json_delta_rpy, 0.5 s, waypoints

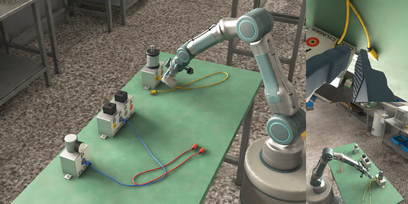R 667 -106 79, 55 -12 -83, -16 96 -24, 12. Base. Camera -300 1374 1180, 47 -67 -57, -82 -57 -1

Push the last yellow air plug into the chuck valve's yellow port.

{"arm": {"position": {"x": 20.8, "y": 16.1, "z": -4.1}, "rotation": {"roll": 1.5, "pitch": -5.4, "yaw": 1.3}}, "base": {"forward": -0.1, "left": 0.0, "turn_left": 0.0}}
